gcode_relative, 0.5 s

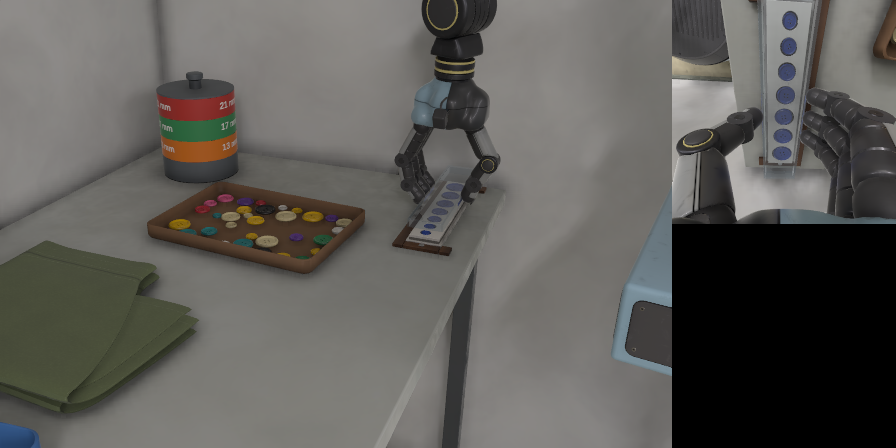R 508 -184 52, 1 -1 -100, 99 16 1, 49, tips 0 -38 176, 30 34 178, 0 34 178, -30 34 178. Base. Camera 108 836 479, 46 -78 -42, -86 -51 0

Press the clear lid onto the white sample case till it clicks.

G91 G1 X-0.3 Y-0.9 Z-1.7 A0.0 B0.2 C0.2 S34.4
